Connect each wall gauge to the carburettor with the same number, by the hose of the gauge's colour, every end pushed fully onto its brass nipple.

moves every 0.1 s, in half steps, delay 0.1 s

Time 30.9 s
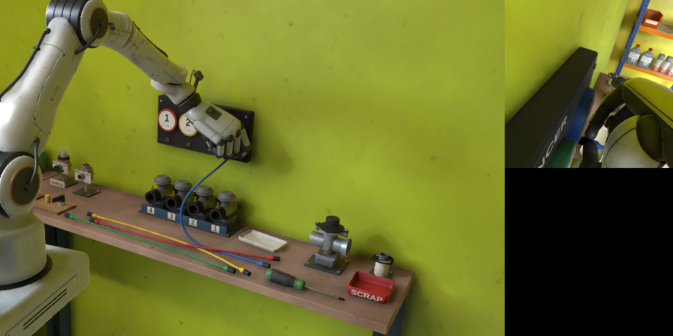C519 R492628647517592534589500455000t522557654i527582657m509564589r485561579l468559572e414530547

R507496515
R507496515t506522487
R508498516
R500500500500500500500
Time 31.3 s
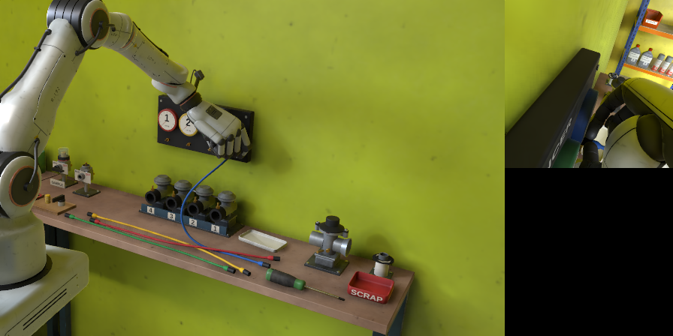C519 R492628647517592534589500455000t522557654i527582657m509564589r485561579l468559572e415531548

R499498498500498500500
R500498500500498500500
hold
hold
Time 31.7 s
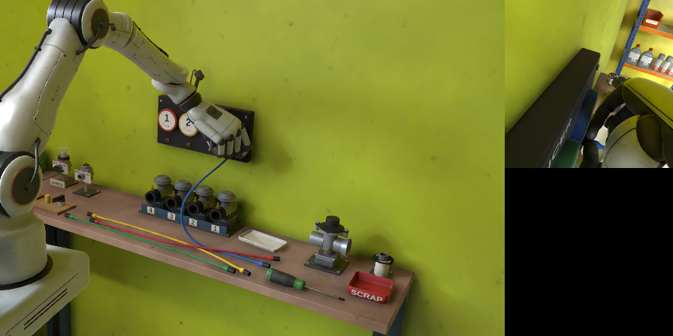C519 R492628647517592535589500455000t522557654i527582657m509564589r485561579l468559572e414530547

hold
R499498498
R498498497
R497498495
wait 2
R498498497t503512494i501488493
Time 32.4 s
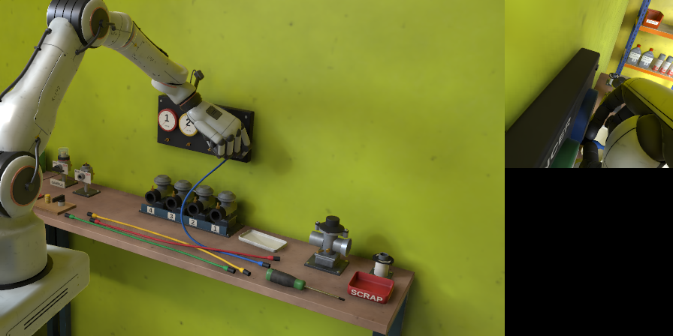C519 R492628647517592535590500456000t522557654i528582657m509564589r485561579l468559572e414530547

R499498498t499500500i500499500l500500501
Rt500499500i500501500l500500501
Rt500498500i500502500l501500500
Rt500497500i500503500l501500500
Rt500497500i500503500
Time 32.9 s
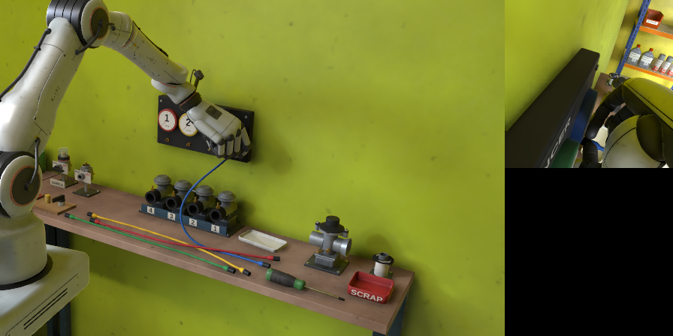C519 R492628647517592535590500456000t522555654i527584657m509564589r485561579l468559572e414530547

Rt501490500i499507500m500498506r500498505l501497503
Rt502491500i498504499m500497510l500499503
Rm500497511r500497509l501498508
Rm500500509r500499506l501499505
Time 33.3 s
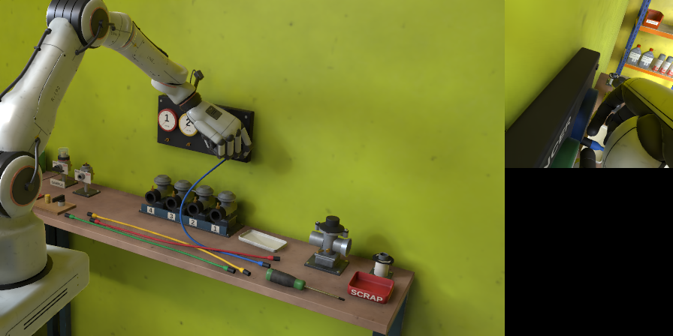C519 R492628647517592535590500456008t523546654i526590657m509561597r486559584l468558575e414530547

R499494498t501499500i499500500m500501506r500500505l502497505
R499486494r500500503l501498504
R494476490500498500500m500500502r500500503
R490466483501496502500r500500503
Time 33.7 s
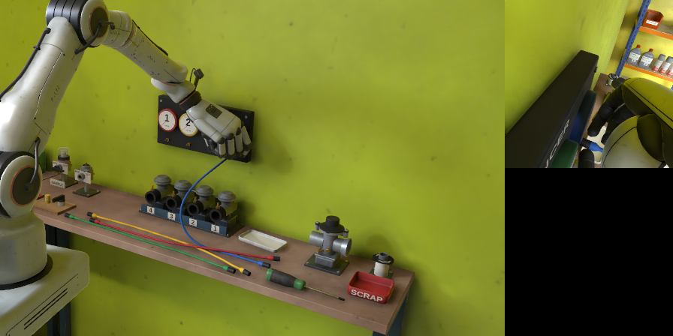C519 R492626647517592535590500456010t524544654i525590656m509562604r486558591l470554582e414530546

R477458477500490504500r500499502l501501502
R461456467499482505500t500500501r500499502
R446460465498476508500l500501501
R434464465497470511500
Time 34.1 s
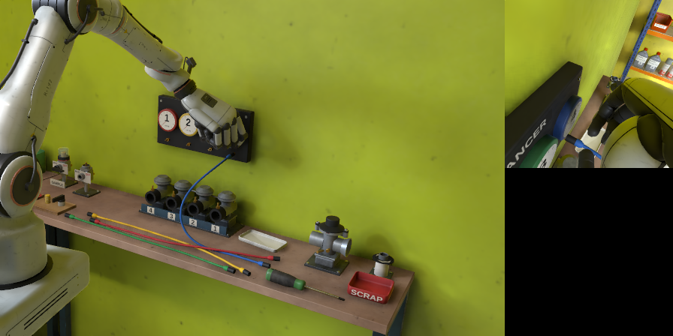C519 R485618642511593536594503465010t524544655i525590657m509561605r486557594l470555585e411523538

R427470469500464512500
R423478474500464512500
R418484480502464511500
R418490489502462511500
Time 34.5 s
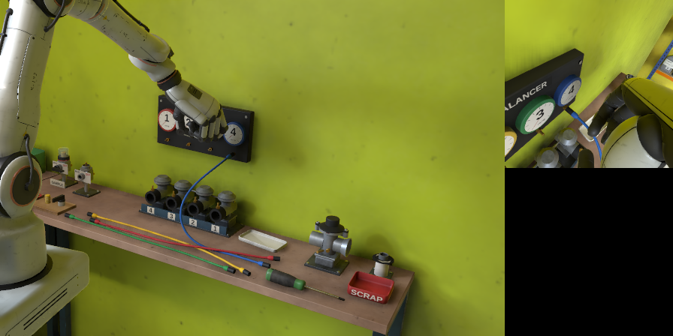C519 R466612635493593537599510493010t524544655i525590657m509561605r486557594l469555585e403513519

R415496495503462510500
R413502503503462510500
R411510507505464509500
R411516512505464509500
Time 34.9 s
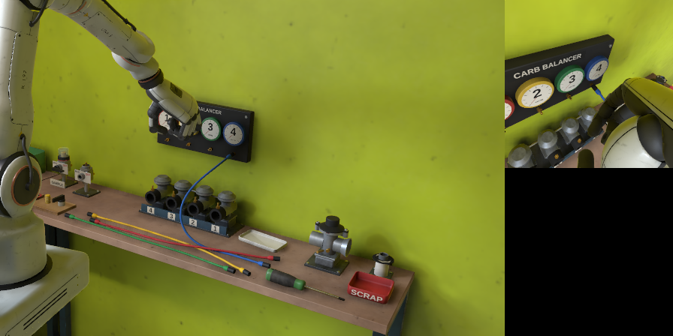C519 R449612635480591535597515517010t524544655i525590657m509561605r486557594l469555585e400511513

R409520516504462507500
R408526518506462506500
R405532518508462505500
R405540518508462505500
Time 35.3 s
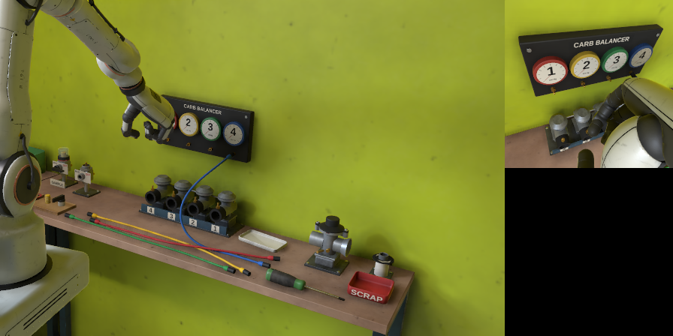C519 R428617639468589531588517544010t524544655i525590657m509561605r486557594l469555585e398510510

R407548517507464503500
R412556516507466500500
R418560515506466499500
R426566510505470497500
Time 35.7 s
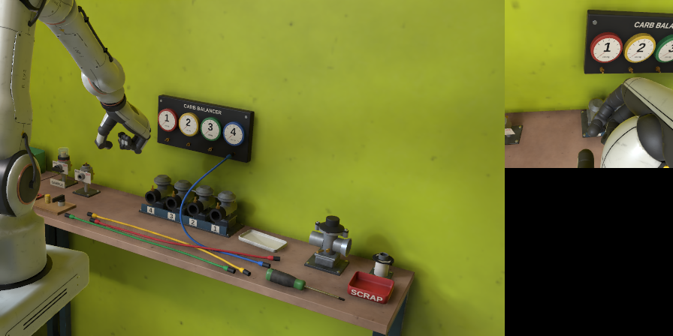C519 R406630642460588524571514569010t524544655i525590657m509561605r486557594l469555585e397512517

R437566508506474494500
R439576504504478491500
R444580504503480489500
R446586500502480487500
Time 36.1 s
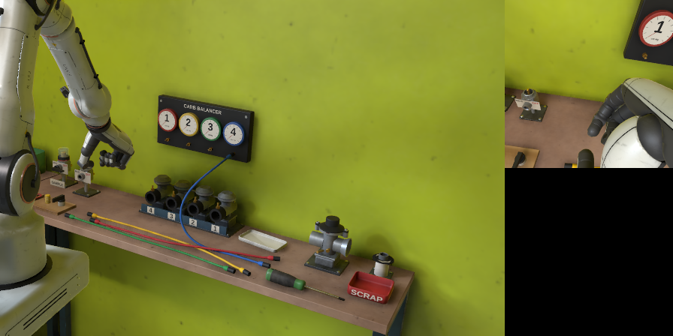C519 R394646644462591519559508581010t524544655i525590657m509561605r486557594l469555585e396516527

R453588496501482483500
R455592492500484481500
R459596490498486478500
R466590490498490480500
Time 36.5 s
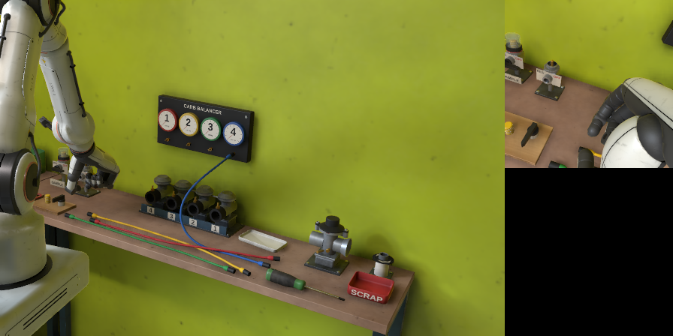C519 R385666642474595514548501588010t524544655i525590657m509561605r486557594l469555585e392523541

R479568492499494487500
R489548493499496494500
R495528496
R499510498
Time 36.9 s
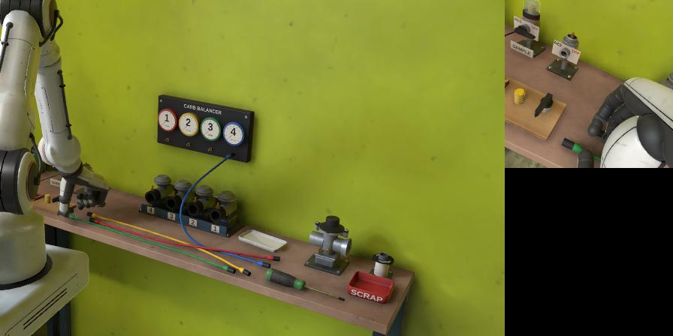C519 R382677641479597512546499589010t524544655i525590657m509561605r486557594l469555585e389528548

hold
hold
R495502503501502502500t500501500i500499500
R485508507t500505500i500495500
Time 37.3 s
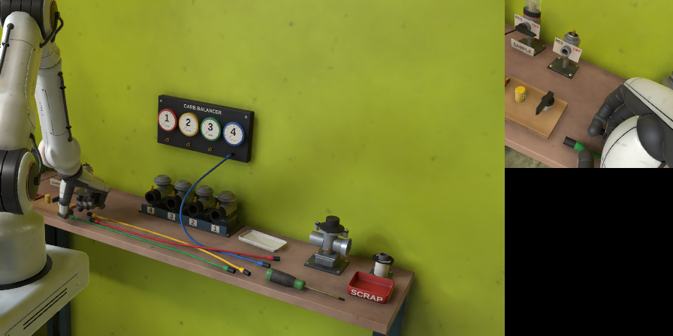C519 R382678641479597512546499589010t524544655i525590657m509561605r486557594l469555585e389529549

R482512509501502502500
R485514507i501495500
R492514502502502499500t500502500i501495500
R496510500t500502500i501495500
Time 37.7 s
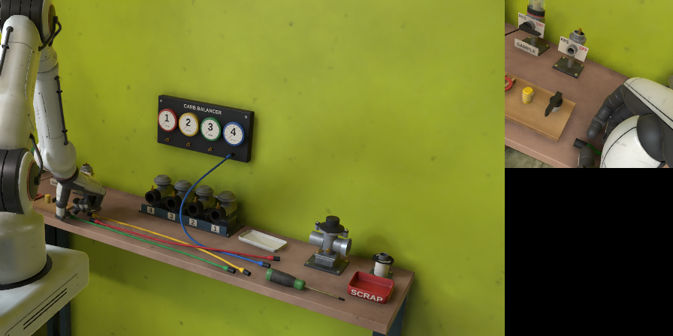C519 R378681643478597513547499588002t524549655i525585657m509561605r486557594l469555585e387531552

Rt500503500i500495500
R501500497t500504500i500495500
Rt500500499i500495500
Rt500501499i500498499
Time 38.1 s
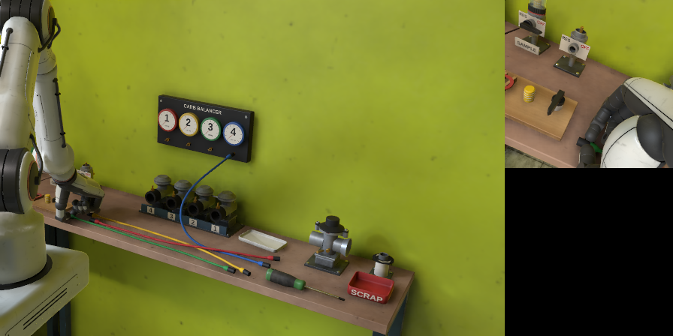C519 R378682644479597513547498588000t524552655i526579657m509561605r486557594l469555585e386532553

Rt500505497i501495496m500501497r500500497l501500497
Rt501510496i502492495m500499495r500500496l501501496
Rt502510495i502491495m500500495r500500496
Rt502510495m500500495r500500496l501501496
